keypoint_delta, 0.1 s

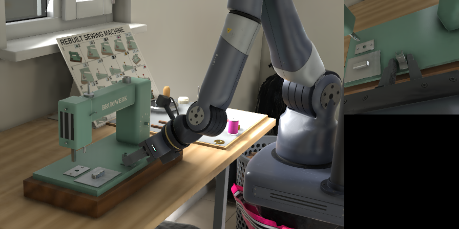R -74 483 1208, -72 58 37, 46 0 89, 25. Base. Camera 558, 1 29 96, 100 -4 0

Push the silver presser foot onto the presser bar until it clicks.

R500500500501500502501500502 B500500500
